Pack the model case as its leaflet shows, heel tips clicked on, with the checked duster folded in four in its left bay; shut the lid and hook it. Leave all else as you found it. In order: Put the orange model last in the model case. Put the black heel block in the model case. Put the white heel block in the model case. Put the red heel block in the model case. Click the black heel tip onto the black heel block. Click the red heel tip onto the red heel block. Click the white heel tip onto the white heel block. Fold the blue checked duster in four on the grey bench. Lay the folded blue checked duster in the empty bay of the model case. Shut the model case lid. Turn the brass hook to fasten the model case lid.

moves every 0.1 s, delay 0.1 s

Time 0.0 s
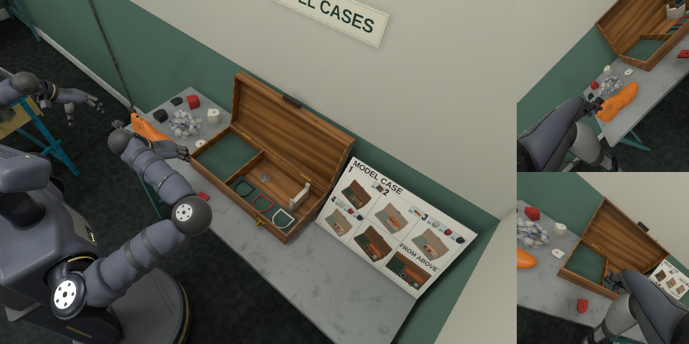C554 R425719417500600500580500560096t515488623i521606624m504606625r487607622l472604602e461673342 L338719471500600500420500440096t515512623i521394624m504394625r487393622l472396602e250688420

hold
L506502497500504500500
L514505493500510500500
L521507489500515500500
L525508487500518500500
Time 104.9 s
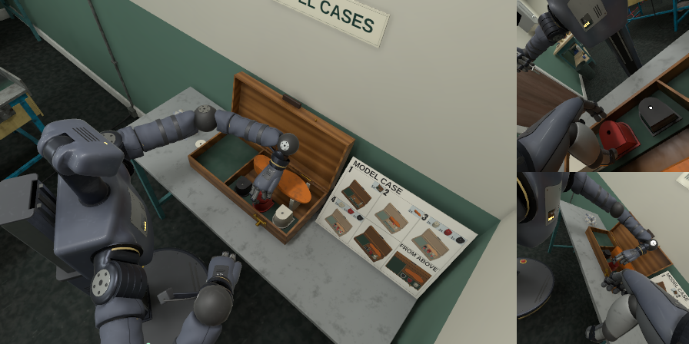C554 R476713316500600500504500600076t515501625i521592626m504593626r488593622l473592608e442703233 L504752408500600499569500572058t515490624i523417626m507417625r490460566l479461560e454706457

hold
hold
hold
Lt500491500i500508500m500508500
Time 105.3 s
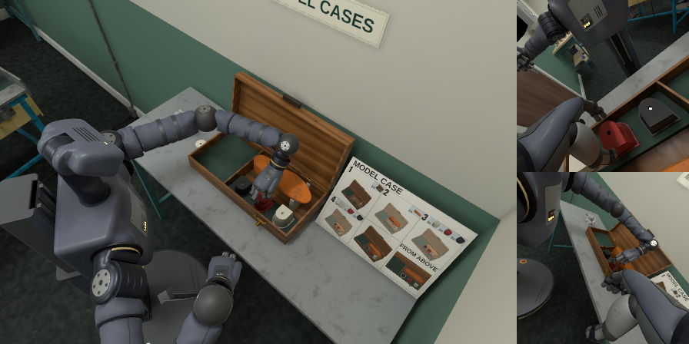C554 R476713316500600500504500600076t515501625i521592626m504593626r488593622l473592608e442703233 L504752408500600500569500573058t515490624i523417626m507417625r490460566l479461560e454706457

Lt500488500i500512500m500512500
Lt500488500i500512500m500512500
Lt500490500i500512500m500512500
Lt500491500i500506500m499500500
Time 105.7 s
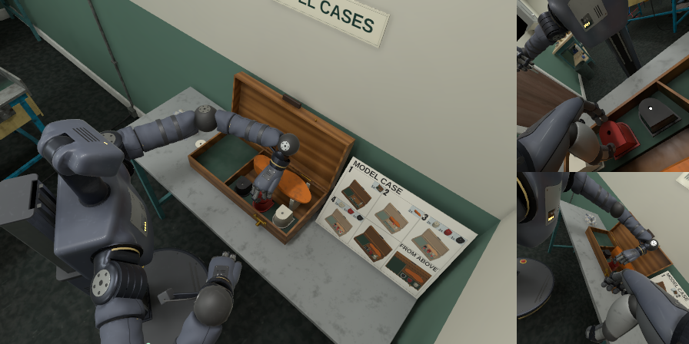C554 R476713316500600500504500600076t515501625i521592626m504593626r488593622l473592608e442703233 L504752408500600500569500573037t515480625i523428626m507427625r490460566l479461560e454706457

Lt500497500i500505500m500497500
Lt500496500
Lt500497499i500504499m500506499l500500499
Lt501490497i500507498m500511498r500500497l500500498
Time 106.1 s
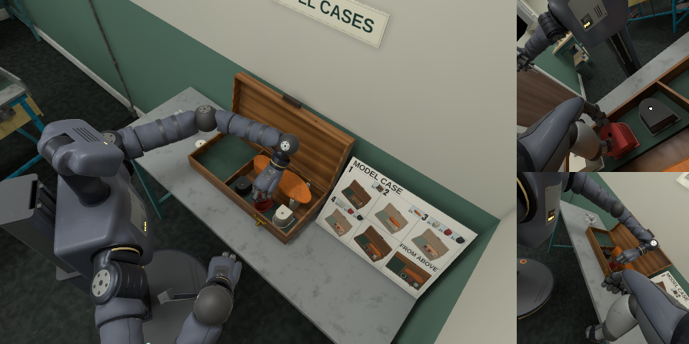C554 R476713316500600500504500600076t515501625i521592626m504593626r488593622l473592608e442703233 L504752408500600500569500573027t515473625i523435626m506427626r490460566l479461560e454706457

Lt501484495i499510497m499513497l500500497
Lt501486495m500509497r500500497l501500497
Lm500505498r500500497
L500502501t499513504i501492502m500496502r500500502l500500502
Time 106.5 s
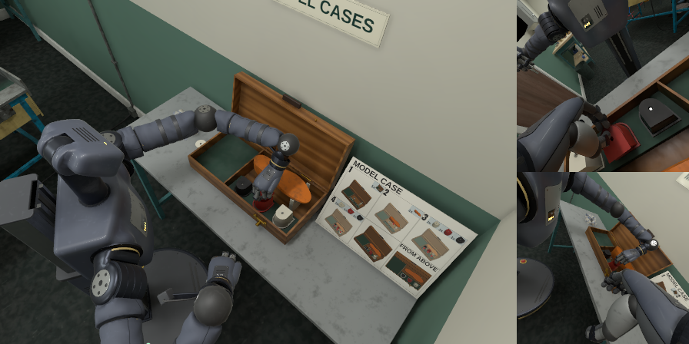C554 R476713316500600500504500600076t515501625i521592626m504593626r488593622l473592608e442703233 L504752408500600500569500573002t516458620i523443623m506440623r490460563l479461557e454706457

L500504500m500494503r500500502
L500505500i501493502r500499503
L500505500r500500502l500500502
L500507500l500500501
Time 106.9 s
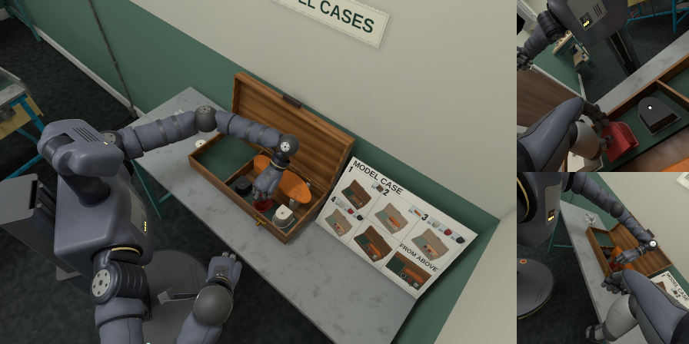C554 R476713316500600500504500600076t515501625i521592626m504593626r488593622l473592608e442703233 L504753408500600500569500573019t515470624i524436625m506436625r490460565l479461559e454707456

L500509500
L500510500
L499514500
L500517500
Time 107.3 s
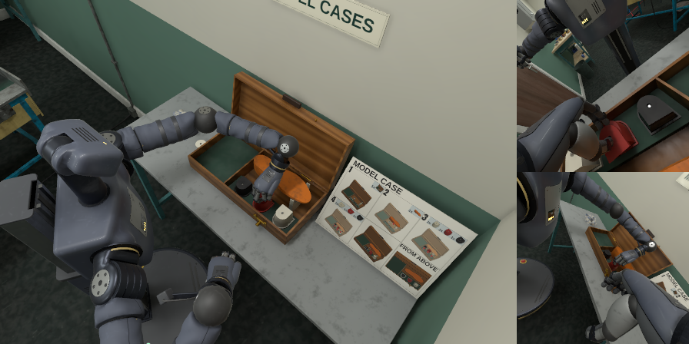C554 R475713316500600500504500600076t515501625i521592626m504593626r488593622l473592608e442703233 L504755408501600500569499573021t515471624i524435626m506436625r490460566l479461560e454708456

L500519501i500501500
L500520501t500492499i499505499m500504499r500500499l500500499
Lt501485496i499508497m500507497r500500497l501500497
Lt502481495i499510497m500509497
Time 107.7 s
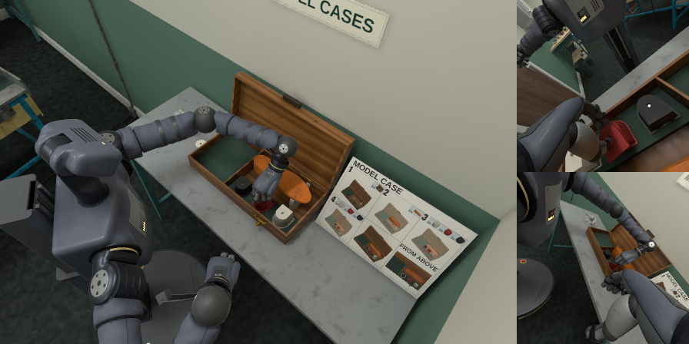C554 R475713316500600500504500600076t515501625i521592626m504593626r488593622l473592608e441703233 L504755408503600501569497573020t515471623i524436626m506436625r490460566l478461559e454708457

Lr500500497l501499497
Lr500500497l501499497
L500520501
L500522501t501482495i498508497m499507497r500500497l500500498
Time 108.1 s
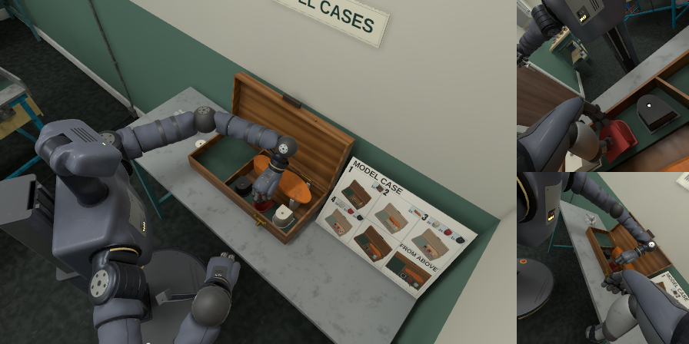C554 R475713315500600500504500600076t515501625i521592626m504593626r488593622l473592608e441703233 L504755408503600502569497573019t516471623i524437625m507437625r490460562l479460556e454708457

L500524501t501484496i498507498m499506498r500500497l500500498
L500525501t501486497i499506498m500505498l500500498
Lt501485497i499507498m500506498r499499498l500499498
Lt501484496
Lr500499499
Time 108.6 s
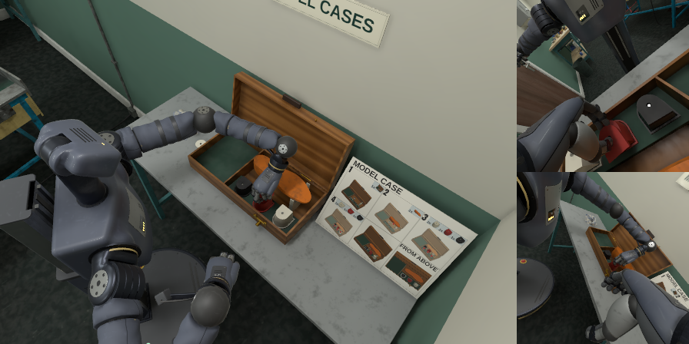C554 R475713315500600500504500600076t515501625i521592626m504593626r488593622l473592608e441703233 L504755408504600502569496573019t515471623i524437625m506437625r490459558l479460552e454708457

Lr500499499l500499499
hold
L500526501
L500528501t501483495i499508497m500507497r500499499
L500529501
L500530501t501481495r500499499
L501530501i498508498
hold
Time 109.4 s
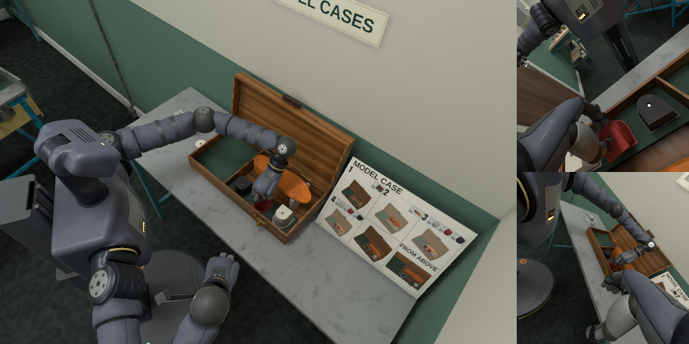C554 R474713315500600500504500600076t515501625i521592626m504593626r488593622l473592608e441703233 L504755408504600502569495573019t515472623i524437625m506437624r490457556l478458551e454708457

hold
L501522501t501482496i499507498r499500501l500500501e500510498
L501514501t500490499i500503499m500502499r500500503l501501503e501505498
L501507501t500499501i500498500m500498501r500502508l501502507e500503499
L500502501t500502501i500496500m500496501r500501506l500502505e501502499
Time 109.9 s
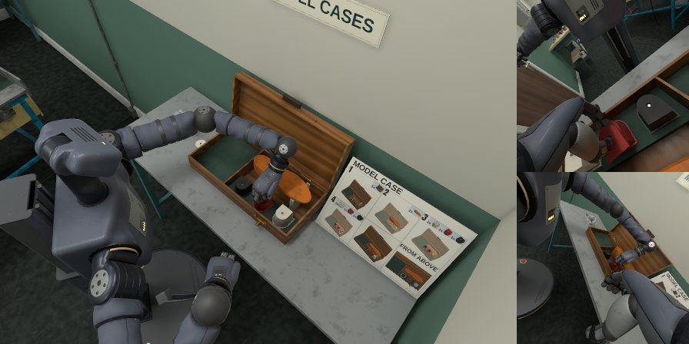C554 R475713316500600500504500600076t515501625i521592626m504593626r488593622l473592608e441703233 L505755408503600502569497573019t515471623i524436625m506437625r490458558l479459553e454707457

L499498500r500501503
L499496500t499504501m500497500r500500502l500500502
L500496500m500499500r500500502
L500498500t500501500
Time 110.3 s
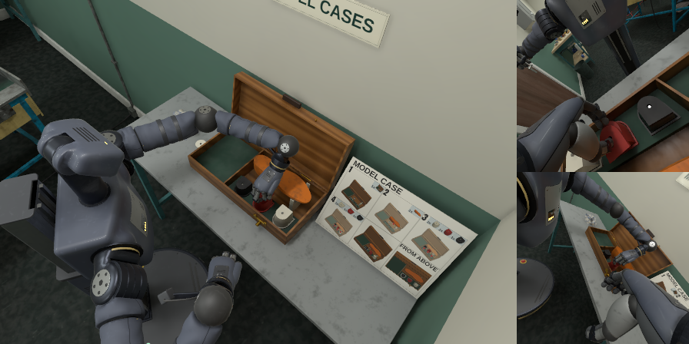C554 R476713316500600500504500600076t515501625i521592626m504593626r488593622l473592608e441703233 L504754408501600500569499573026t515473624i524433625m506433625r490459564l478461558e454707457

Lr500500502l500500501
Lt500499500
L500500500500499501500t500505500i500495500m500495500r500501501
L500499501500494501500t500513500i500487500m500487500
L500497501500489501500t500515500i500485500m500485500
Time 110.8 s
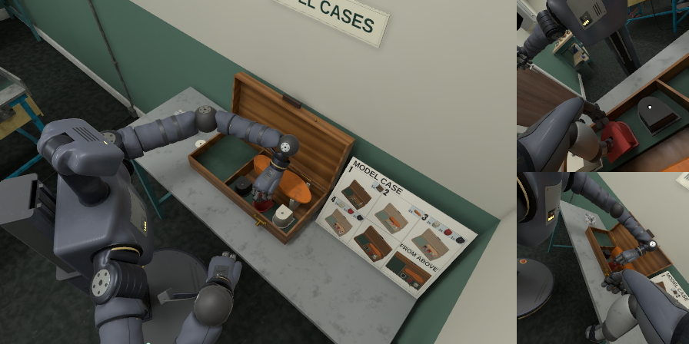C554 R476713316500600500504500600076t515501625i521592626m504593626r488593622l473592608e441702233 L504753408500600500568500573028t515474624i524432625m506432625r490459566l478461559e454707456

L501497501500485502500t500511500
L501497501500482503500
L501498502500482503500
L501498501499482502500e492499514
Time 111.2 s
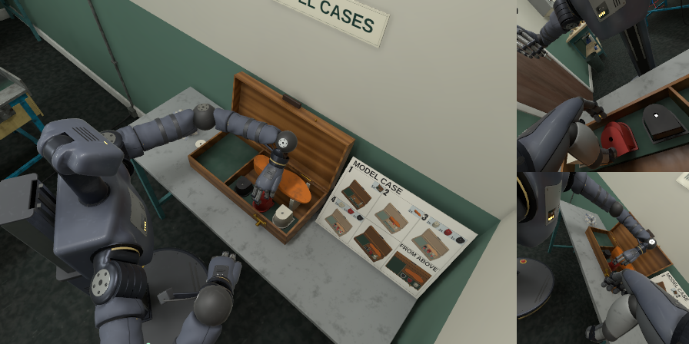C554 R476713316500600500504500600076t515501625i521592626m504593626r488593622l473592608e441702233 L505752409497600500552502586057t515489624i524417625m506417625r490460566l478461559e452707460

L502499501499482502500
L502500502500482502500
L501500502500482503500
L501500502500482503500
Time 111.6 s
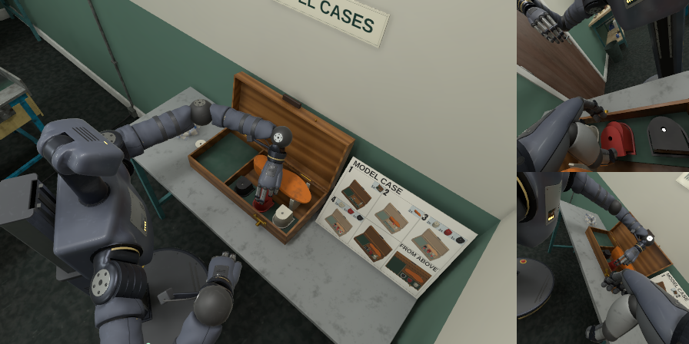C554 R476713316500600500504500600076t515501625i521592626m504593626r488593622l473592608e441702233 L505751409493600498527503596058t515489624i524417625m506417625r490460566l478461559e448707466

L501500501500482502500e489497514
L501501501500482502500
L501500502500482503500
L501501502500482503500
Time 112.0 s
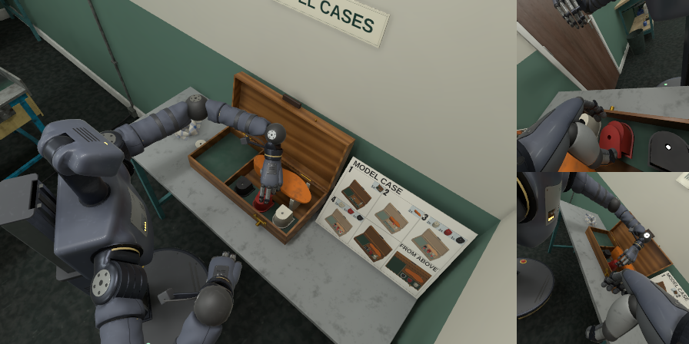C554 R476713316500600500504500600076t515501625i521592626m504593626r488593622l473592608e442703233 L506751410490599496500504600058t515489624i524417625m506417625r490460566l478461559e444706471

L502501502500482502500
L501501502500483502500
L501500502500483502500e491493510
L501500502500482503500
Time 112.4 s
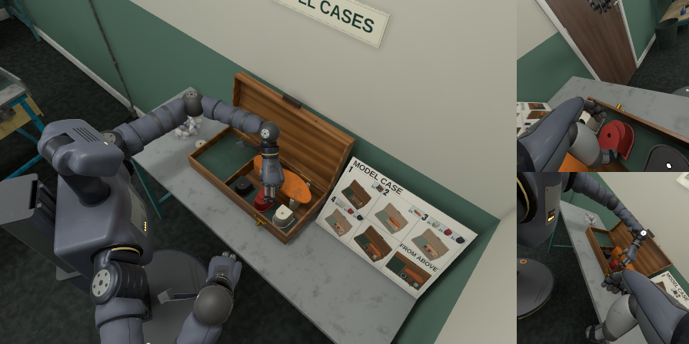C554 R476713316500600500504500600076t515501625i521592626m504593626r488593622l473592608e442703233 L506752410488599493473503596058t515489624i524417625m506417625r490460566l478461559e440706476

L501500501500482503500
L501502501500482502500
L502501502500482502500
L501501502500482502500
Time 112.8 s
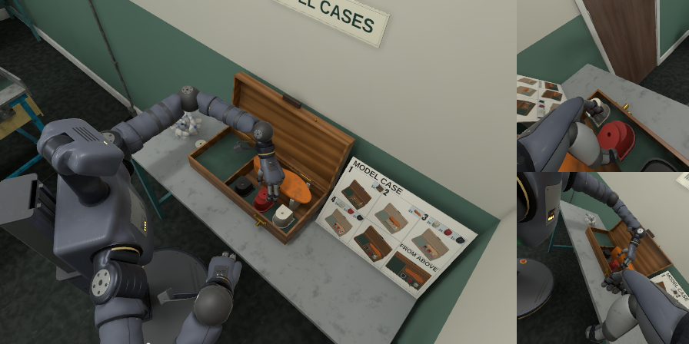C554 R476713316500600500504500600076t515501625i521592626m504593626r488593622l473592608e441703233 L507752411486598490448502586058t515489624i524417625m506417625r490460566l478461559e436703480

L501501501500482502500
L500502502500482503500e493488505
L500504501500484503500
L500507500500487502500
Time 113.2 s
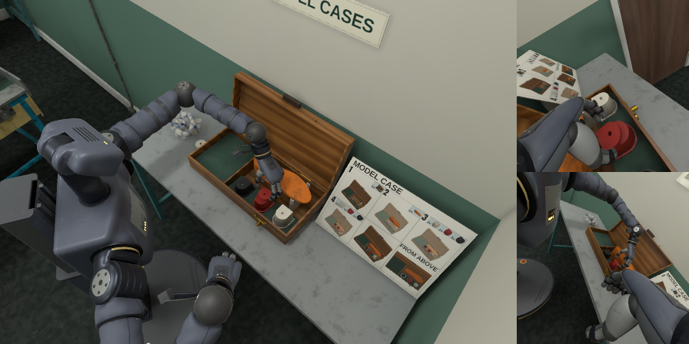C554 R476713316500600500504500600076t515501625i521592626m504593626r488593622l473592608e441703233 L507753411486598486427499569058t515489624i524417625m506417625r490460566l478461559e433699482

L499510499500492501500
L498511499
L499508499
hold
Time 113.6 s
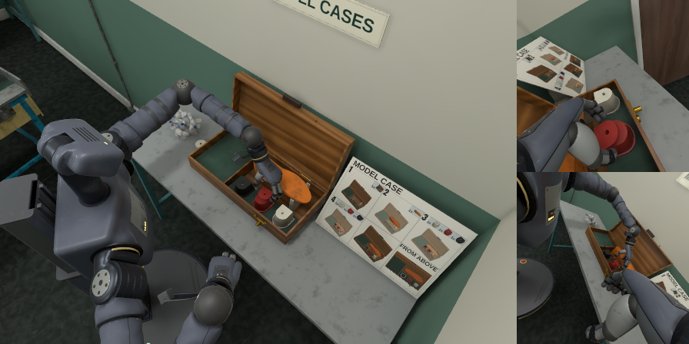C554 R476713316500600500504500600076t515501625i521592626m504593626r488593622l473592608e441703233 L507756411486598484419498559058t515489624i524417625m506417625r490460566l478461559e433699483

L500500500
hold
Lt500494500i500505500m500504500
Lm500505500
Lt500494500i500505500m500505500
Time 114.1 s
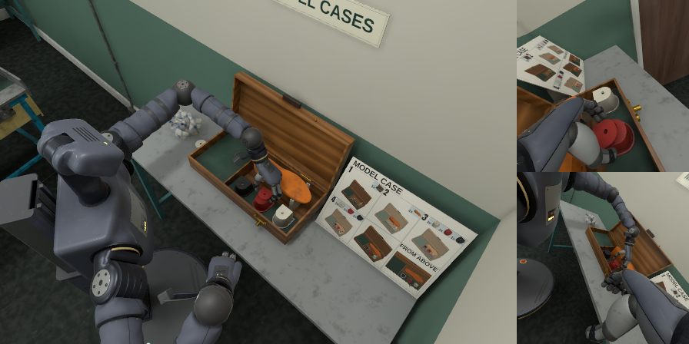C554 R476713316500600500504500600076t515501625i521592626m504593626r488593622l473592608e441703233 L507757411486598484419498559053t515487624i524420625m506419625r490460566l478461559e433699483

Lt500496500i500505500m500505500
Lt500496500i500505500m500505500
Lt500501500i500501500m500502500
Lt501493499i500501500m500503499r500500499l501500500
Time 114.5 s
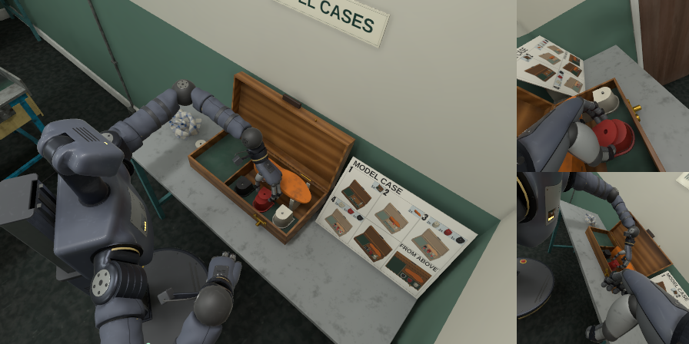C554 R476713316500600500504500600076t515501625i521592626m504593626r488593622l473592608e441703233 L507757411486598484419498559045t515484625i524424625m506424626r490460566l478461559e433699483

Lt501485497i499505499m500506498r500500497l501500498
Lt502479496i499508499m500508498
Lt501481496m500509497r500500497l501500497
Lt501481496i499511498m499511497r500500497
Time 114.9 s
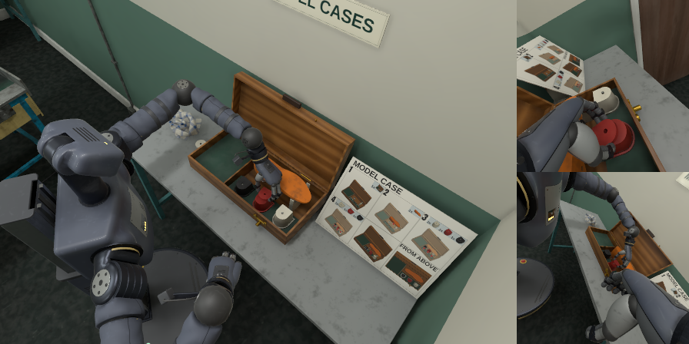C554 R476713316500600500504500600076t515501625i521592626m504593626r488593622l473592608e441703233 L507757411486598484419498559041t516481624i523424625m507424625r490460563l479461557e433699483

L499496499501501499500r500500497l500500498
L498492498503502497500r500500497l500500498
L496493495506505494500r500500497l500500498
L493497492508508491500
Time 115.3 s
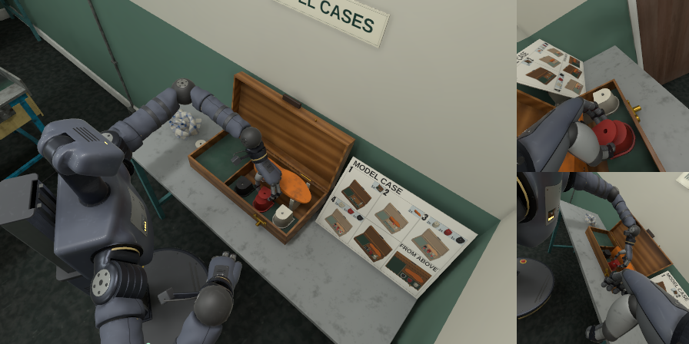C554 R476713316500600500504500600076t515501625i521592626m504593626r488593622l473592608e441703233 L506755410488599487421498561040t516480624i523425625m506425625r490460560l479460554e433698483

L493499492508508491500t500481496r500499498l500499498
L494500494507506493500e500491499
L497500497504504496500e500493499
L499500499r499499499l500499499
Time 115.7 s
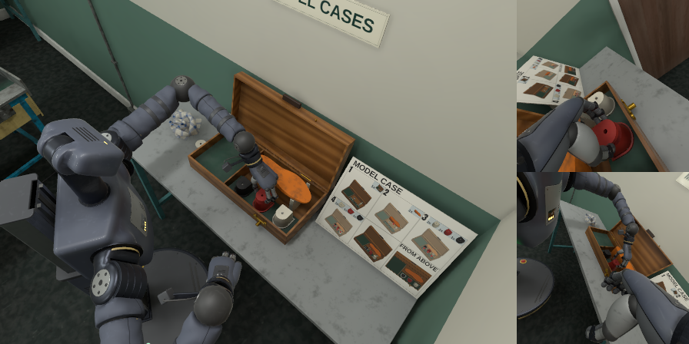C554 R476713316500600500504500600076t515501625i521592626m504593626r488593622l473592608e441702233 L504755408499600499427500569041t515481624i523425625m506425625r490459558l479459552e433694482

hold
hold
L500502500500502500500r500499499l500499499
L499504499499504500500
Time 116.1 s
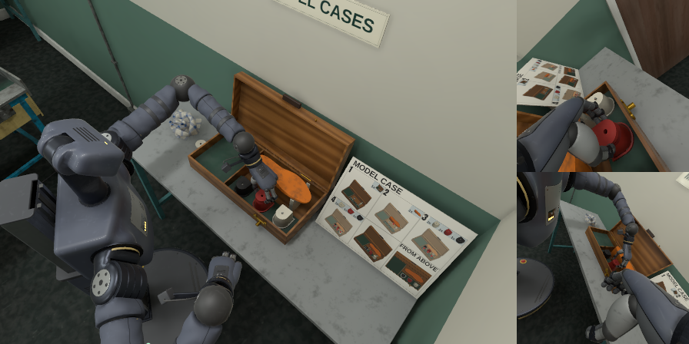C554 R476713316500600500504500600076t515501625i521592626m504593626r488593622l473592608e441703233 L504755408500600499428500569042t515482624i523425625m506425625r490459557l478459552e433694482

L499504499
L500504501500501500500
hold
hold
